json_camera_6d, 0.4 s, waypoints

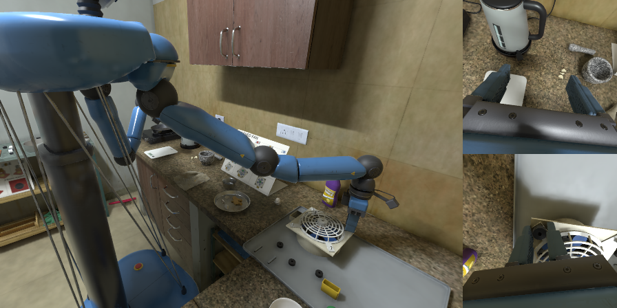R 412 246 744, -3 92 38, -49 32 -81, 26. L -380 -178 1354, 51 48 71, 67 30 -68, 94. Base. Camera 1326, 3 -92 -39
{"right": {"position": [0.412, 0.246, 0.744], "rotation": [0.870, 0.211, -0.446, -0.493, 0.322, -0.808], "gripper": 0.026}, "left": {"position": [-0.380, -0.178, 1.354], "rotation": [0.544, -0.823, 0.166, 0.666, 0.303, -0.682], "gripper": 0.094}, "base": [0.000, 0.000, 0.000]}

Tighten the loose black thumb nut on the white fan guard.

{"right": {"position": [0.411, 0.245, 0.744], "rotation": [0.866, 0.215, -0.452, -0.500, 0.319, -0.805], "gripper": 0.018}, "left": {"position": [-0.380, -0.178, 1.354], "rotation": [0.543, -0.823, 0.166, 0.666, 0.302, -0.682], "gripper": 0.094}, "base": [0.000, 0.000, 0.000]}
